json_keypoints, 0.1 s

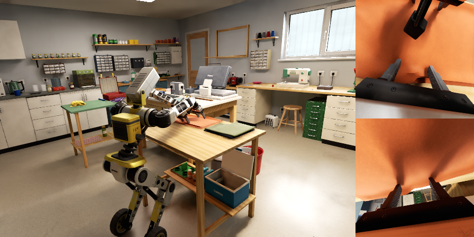R 718 -124 24, 54 -15 -83, 26 96 0, 71. L 528 -72 24, 51 -14 -85, -27 -96 0, 70. Base. Camera -924 -1046 549, 78 57 -27, 58 -82 -5
{"right": {"points": [653.7, -106.7, 124.2, 706.0, -168.4, 24.5, 730.0, -80.5, 24.3]}, "left": {"points": [466.6, -54.7, 125.6, 516.3, -115.0, 24.1, 540.3, -28.5, 24.1]}, "base": [0.0, 0.0, 0.000]}

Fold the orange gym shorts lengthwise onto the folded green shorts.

{"right": {"points": [653.7, -106.7, 121.2, 706.0, -168.4, 21.5, 730.0, -80.5, 21.3]}, "left": {"points": [466.6, -54.7, 123.5, 516.3, -115.0, 22.1, 540.3, -28.5, 22.1]}}
